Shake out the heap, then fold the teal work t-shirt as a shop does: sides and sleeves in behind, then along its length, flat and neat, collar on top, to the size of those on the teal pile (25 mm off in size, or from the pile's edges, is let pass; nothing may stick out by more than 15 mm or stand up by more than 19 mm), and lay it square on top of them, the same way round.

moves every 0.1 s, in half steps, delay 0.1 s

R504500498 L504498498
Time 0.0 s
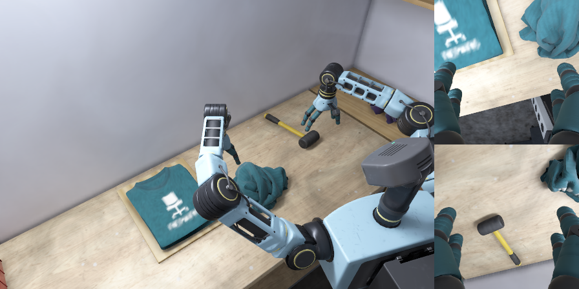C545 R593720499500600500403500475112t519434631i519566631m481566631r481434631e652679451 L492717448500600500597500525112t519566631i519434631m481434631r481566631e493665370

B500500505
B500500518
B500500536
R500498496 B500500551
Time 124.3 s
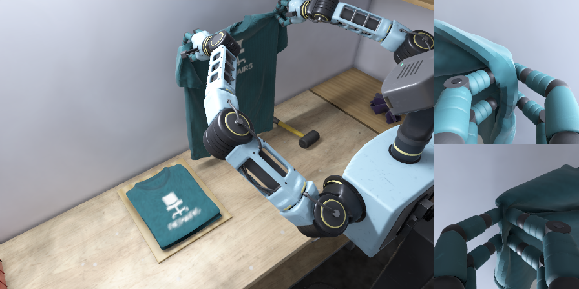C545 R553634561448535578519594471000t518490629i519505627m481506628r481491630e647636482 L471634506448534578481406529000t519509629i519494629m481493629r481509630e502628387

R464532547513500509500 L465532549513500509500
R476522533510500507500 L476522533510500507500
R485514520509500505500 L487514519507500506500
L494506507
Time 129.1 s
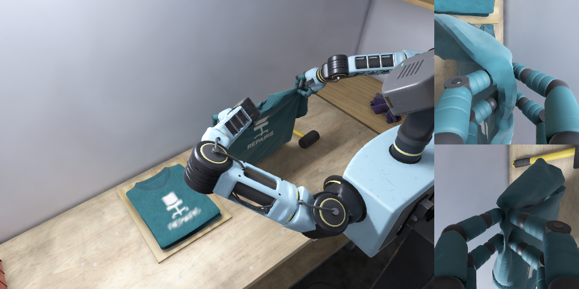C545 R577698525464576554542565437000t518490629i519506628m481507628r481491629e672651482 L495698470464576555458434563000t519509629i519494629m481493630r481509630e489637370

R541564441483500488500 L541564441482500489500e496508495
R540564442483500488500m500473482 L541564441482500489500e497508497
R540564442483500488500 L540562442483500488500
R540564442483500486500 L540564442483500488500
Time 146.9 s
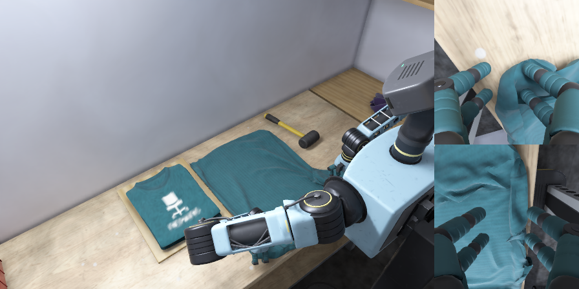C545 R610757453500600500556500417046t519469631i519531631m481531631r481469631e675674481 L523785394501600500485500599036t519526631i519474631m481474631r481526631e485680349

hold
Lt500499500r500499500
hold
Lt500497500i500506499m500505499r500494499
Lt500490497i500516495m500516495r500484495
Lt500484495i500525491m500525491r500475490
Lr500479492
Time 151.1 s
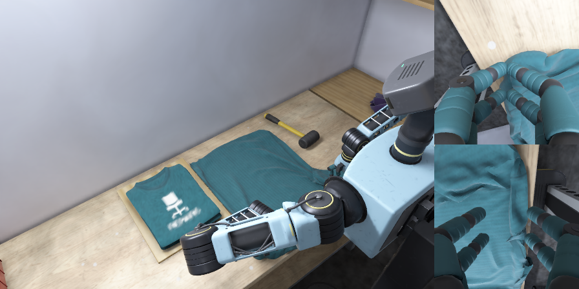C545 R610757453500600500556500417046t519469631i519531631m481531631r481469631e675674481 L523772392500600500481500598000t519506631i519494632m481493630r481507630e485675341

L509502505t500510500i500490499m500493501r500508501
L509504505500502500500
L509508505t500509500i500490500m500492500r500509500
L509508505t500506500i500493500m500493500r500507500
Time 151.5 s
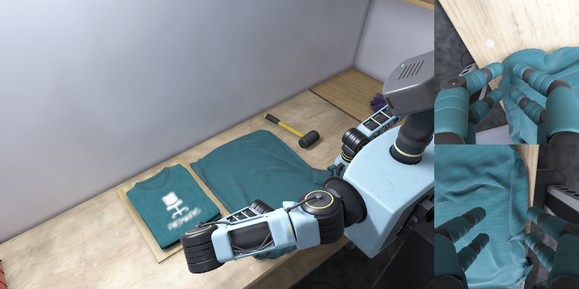C545 R610757453500600500556500417046t519469631i519531631m481531631r481469631e675674481 L524772393500600500481501598011t519514631i519487631m481488631r481513631e485675343

L509510505t500506500i500493500m500492500r500507500
L506512504t500506500i500493500m500492500r500507500
L506514504501502502500t500505500i500494500m500493500r500507500
L505514502t500506500i500494500m500493500r500507500
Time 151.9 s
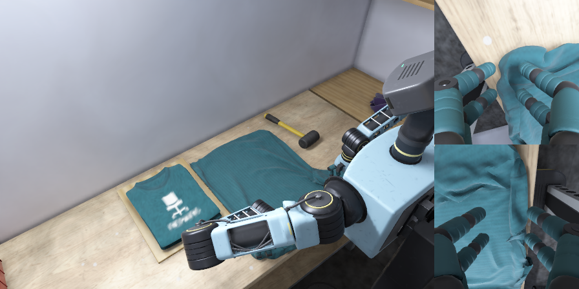C545 R610757453500600500556500417046t519469631i519531631m481531631r481469631e675674481 L525774394500600499482501598027t519522631i519479631m481479631r481521631e485677345

L504514500t500505500i500494500m500494500r500506500
L503514501i500496500
L502516499
L502518499
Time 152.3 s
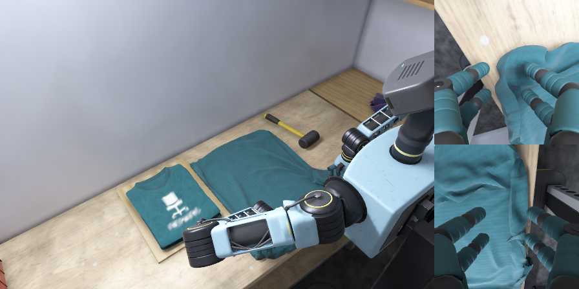C545 R610757453500600500556500417046t519469631i519531631m481531631r481469631e675674481 L526777394500600500483500599040t519528631i519472631m481472631r481528631e485678347

L501522497
L501526497
L502530499
L502530499
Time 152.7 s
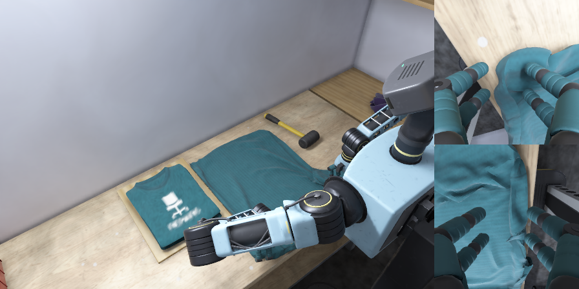C545 R610757453500600500556500417046t519469631i519531631m481531631r481469631e675674481 L526781394500600500483500599041t519529631i519471631m481471631r481529631e485680349

L502530499
L502526499
L501520497
L501512497
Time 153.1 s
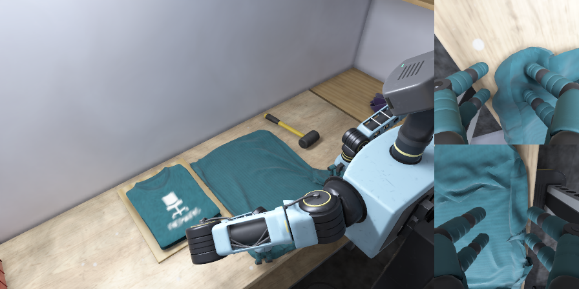C545 R610757453500600500556500417046t519469631i519531631m481531631r481469631e675674481 L526786395500600500483500599041t519529631i519471631m481471631r481529631e486683351

L501506497
hold
hold
hold
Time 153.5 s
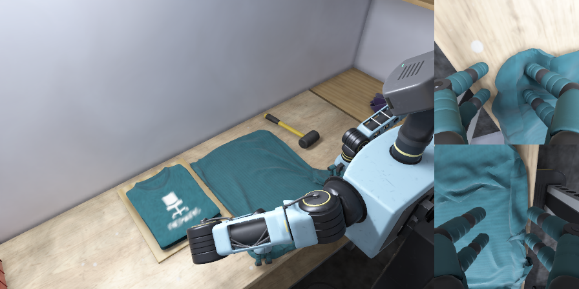C545 R610757453500600500556500417046t519469631i519531631m481531631r481469631e675674481 L526787394500600500483500599041t519529631i519471631m481471631r481529631e486684351

hold
Li500501500m500501500r500499500
Lt500497500i500503500m500503500r500497500
Lt500494499i500509498m500509498r500491498
Lt500486496i500520494m500520494r500480494
Lt500483495i500526491m500526491r500474491
Li500518494m500518494r500482494
Lt500494500i500508499m500508499r500492499
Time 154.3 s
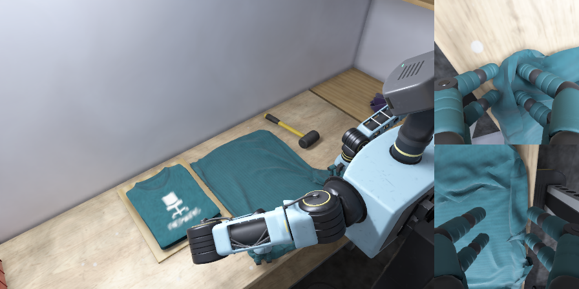C545 R610757453500600500556500417046t519469631i519531631m481531631r481469631e675674481 L526787394500600500483500599012t519516628i519488627m481488627r481512627e486684351

Li500499502m500501501r500499501
Lt500500502i500497503m500499502r500501502
Lt500504502i500492504m500494503r500506503
Lt500508503i500488505m500490504r500510504
Li500488503m500490503r500510503
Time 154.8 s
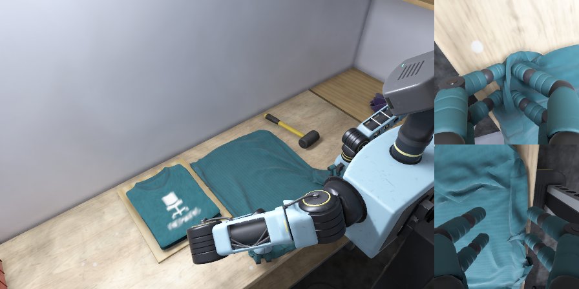C545 R610757453500600500556500417046t519469631i519531631m481531631r481469631e675674481 L526787394500600500483500599007t519514629i519490628m481489628r481511628e486684351

Lt500505501i500492502
Lm500496501r500504501
hold
Lt500498500i500502500m500502500r500499500
Lt500495499i500507498m500507498r500494498
Lt500490497i500516495m500515495r500485495
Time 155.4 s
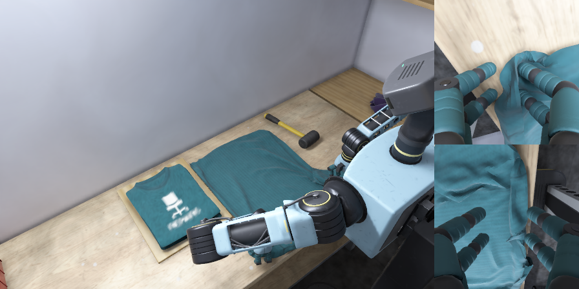C545 R610757453500600500556500417046t519469631i519531631m481531631r481469631e675674481 L526787394500600500483500599022t519519631i519481631m481481631r481519631e486684351

L502500499t500486495i500521492m500520492r500480492
Li500517493m500517493r500483493
Lt500491496i500512494m500513494r500487494
Lt500491497i500512494m500514494r500486494
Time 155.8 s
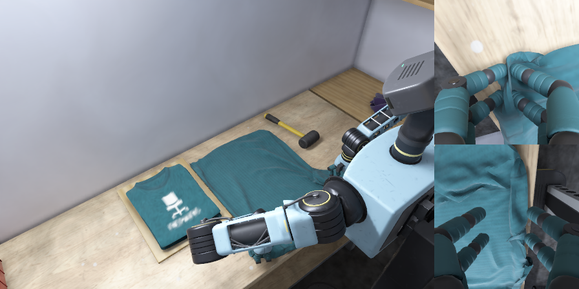C545 R610757453500600500556500417046t519469631i519531631m481531631r481469631e675674481 L526787394500600500483500599000t519510629i519493628m481492628r481508628e486684351

Lt500485493i500521488m500523487r500477488
Lt500483492i500523486m500525485r500475485
Lt500482490i500525484m500527483r500474483
Lr500473483
Li500526484
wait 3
L501494497
L501484497
L500470496
L500456496e492474484
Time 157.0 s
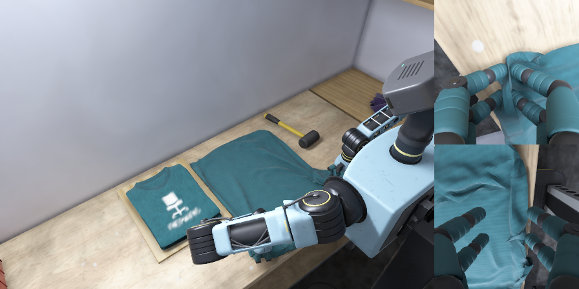C545 R610757453500600500556500417046t519469631i519531631m481531631r481469631e675674481 L526786394500600500483500599000t519510629i519494628m481493628r481507628e486683351

L498448492e492470477
L498444492500496500500e493468475
L498444490500490500500
L497446488500486500500
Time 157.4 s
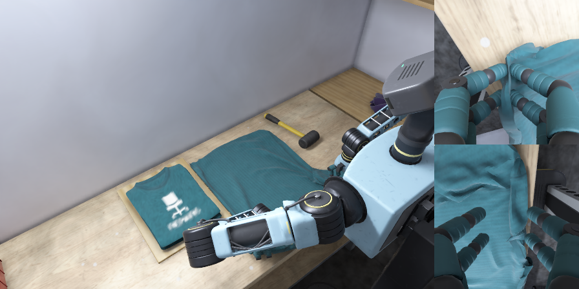C545 R610757453500600500556500417046t519469631i519531631m481531631r481469631e675674481 L526778393500600500482500598000t519510629i519494628m481493628r481508628e485679347

L496446486500482500500
L494448483500480500500
L492448484500480500500
L492450482500480500500t500481490
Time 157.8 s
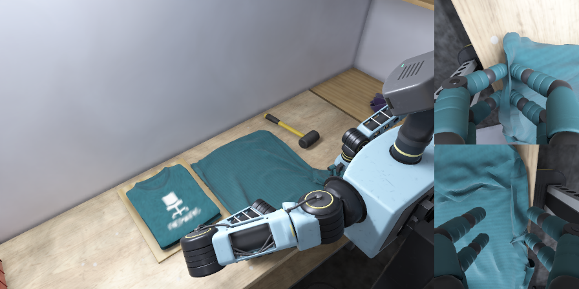C545 R610757453500600500556500417046t519469631i519531631m481531631r481469631e675674481 L525768391500600501472499596000t519510629i519494628m481493628r481508628e485674340

L492460484500484500500
L494472487500488500500
L498484492
hold
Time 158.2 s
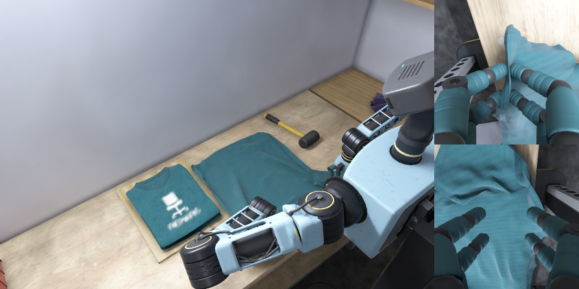C545 R610757453500600500556500417046t519469631i519531631m481531631r481469631e675674481 L523762389500600501464499593000t518510629i519494628m481493628r481508629e486671333

hold
hold
hold
R504502500500496500500
R511504504500490500500
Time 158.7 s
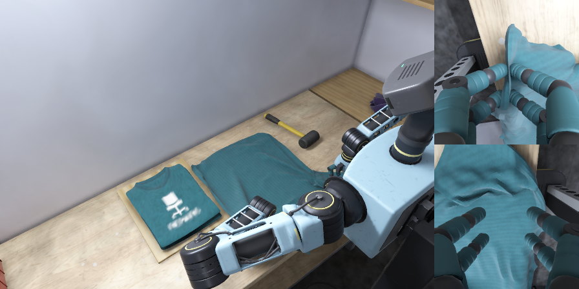C545 R610757453500600500556500417046t519469631i519531631m481531631r481469631e675674481 L523762389500600501463499593000t518510629i519494628m481493628r481508629e486671332

R518508511500480500500
R528512518500470500500 Lr500473482
R532516521500462500500
R534518522500460500500
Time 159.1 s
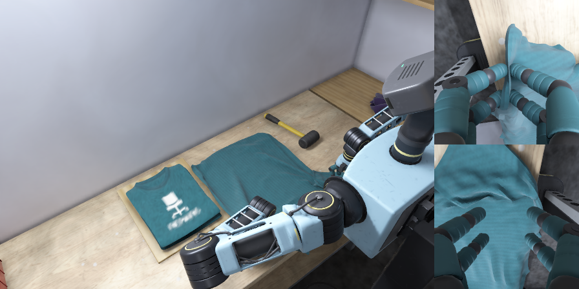C545 R613758455500600500565500424046t519469631i519531631m481531631r481469631e678673480 L523762389500600501463499593000t518510629i519494628m481493628r481508628e486671332

R535518524500458500500
R535518524500460500500t500501500i500498500m500498500r500502500
R535516524500460500500i500499500m500499500r500500499
R534516522500460500500
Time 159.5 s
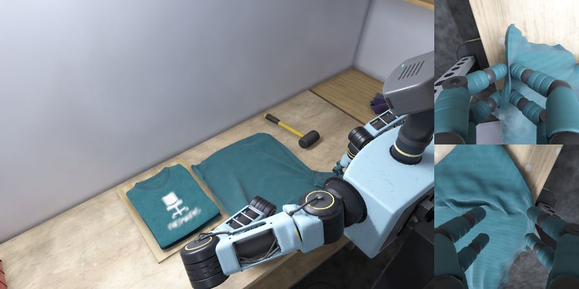C545 R618761459499600500581500442045t519469631i519530631m481531631r481470631e683672477 L523762389500600501463499593000t518510629i519494628m481493628r481508629e486671332

R534516522500460500500
R533516524500460500500
R533518524499460498500r500500501
R532516523499460498500
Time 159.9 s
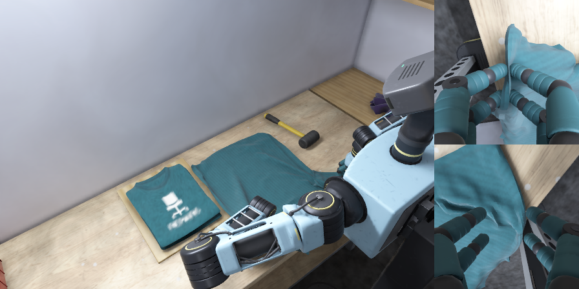C545 R624764463499600500593500462045t519469631i519530631m481530631r481469630e688671474 L523762389500600501463499593000t518510629i519494628m481493628r481508629e486671332

R525514517502468499500
R518508511502478499500
R511504506500488500500
R507502501500494500500
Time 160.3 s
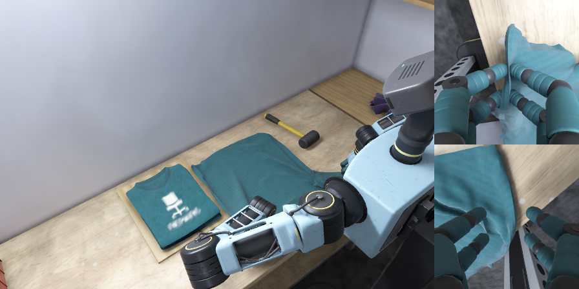C545 R628766466500600500598500479045t519469631i519530631m481530631r481469631e691670472 L523762389500600501463499593000t518510629i519494628m481493628r481508629e486671332

hold
hold
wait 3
R500504496t500501500r500501500
R499510494i500498500m500499500r500502500
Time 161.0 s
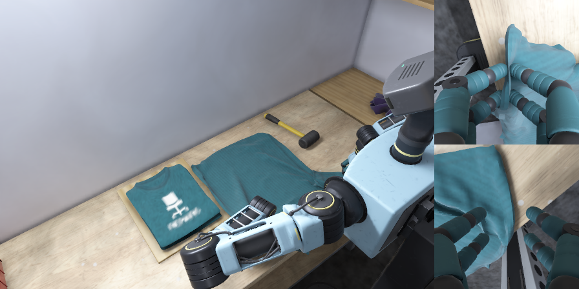C545 R628767466500600500598500481045t519469631i519530631m481530631r481469632e692670472 L523762389500600501463499593000t518510629i519494628m481493628r481508629e486671332

R499522489500498500500t500504500i500493499m500493499r500507499
R500532485t499500500i500499500m500499500r500501500
R501538482500496500500t500504500i500494499m500494499r500506499
R501540482t500501500i500501500m500501500r500499500
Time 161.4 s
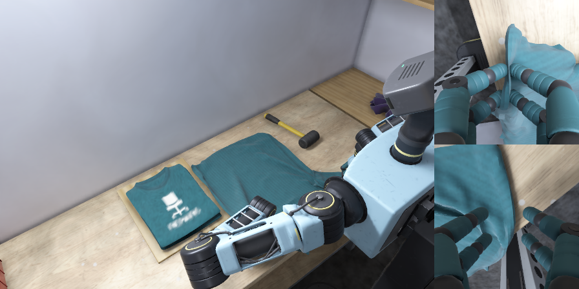C545 R628771465500600500598500482039t518471631i519527631m481527631r481473631e690671473 L523762389500600501463499593000t518510629i519494628m481493628r481508629e486671332

R501540484
R500538487501498502500m500501500r500498500
R500538491i500501500r500499500
R501536493500498500500
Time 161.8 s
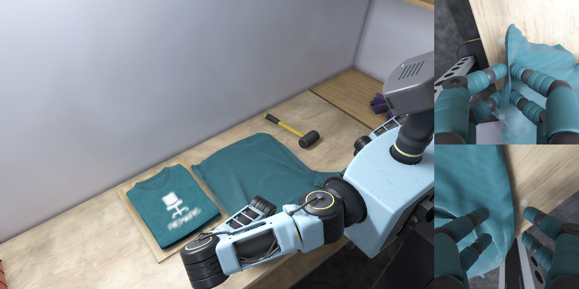C545 R628778463500600500599500483038t519473631i519527631m481527631r481473631e686674474 L523762389500600501463499593000t518510629i519494628m481493628r481508629e486671332

R501536497
R501534497t500501500i500499500m500499500r500501500
R502534499
R501532497
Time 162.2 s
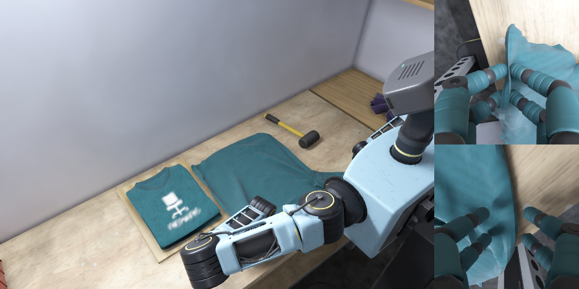C545 R628784462500600500599500484037t519473631i519527631m481527631r481473631e683678476 L523762389500600501463499593000t518510629i519494628m481493628r481508629e486671332

R501524497
R502516499
R502508499
Rt500499500
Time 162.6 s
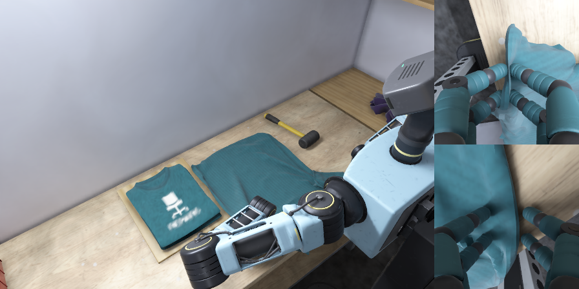C545 R628788462500600500599500484036t519474631i519526631m481526631r481474631e681680476 L523762389500600501463499593000t518510629i519494628m481493628r481508629e486671332

Rr500499500
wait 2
Rt500500501r500500501
Rt500501500i500498500m500498500r500501500
Rt500505499i500492499m500493499r500507499
Rm500492499r500507499
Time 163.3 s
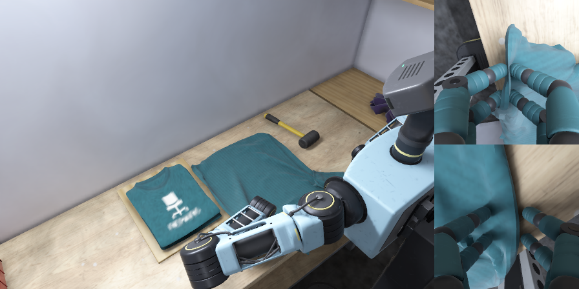C545 R628788462499600500599500484035t519474631i519525631m481525631r481474631e681680476 L523762389500600501463499593000t518510629i519494628m481493628r481508629e486671332

R504504498t500507499i500490498m500490498r500510498
Rt500507499i500490497m500491498r500510498
R504502498502500499500t500508498i500490497m500490497r500511497
R504502498t500505499m500494498r500508498
